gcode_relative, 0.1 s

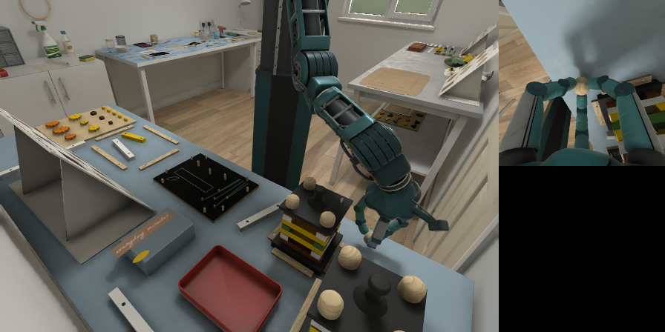R 463 274 45, 0 0 -100, 27 -96 0, 21, tips 0 -19 152, 16 9 152, -16 9 152. Base. Camera 900 75 501, -80 -17 -58, -23 97 3

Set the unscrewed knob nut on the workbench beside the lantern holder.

G91 G1 X-0.4 Y0.2 Z-7.3 A0.0 B0.0 C0.0 S5.7
